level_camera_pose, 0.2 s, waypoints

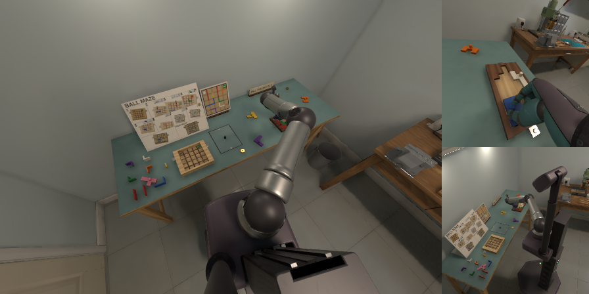R 404 743 746, 13 93 35, 96 -3 -28, 1, tips 16 35 125, 16 59 126, 7 44 65, -10 42 57, -22 41 52. Base. Camera 790, 0 84 54, 100 0 0
R601686437513593535596497472001t500500500i500500500m500500500r500500500l500500500 B500500500

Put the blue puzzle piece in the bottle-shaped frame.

R601687437513593535596497472000t501509498i501492497l501499501
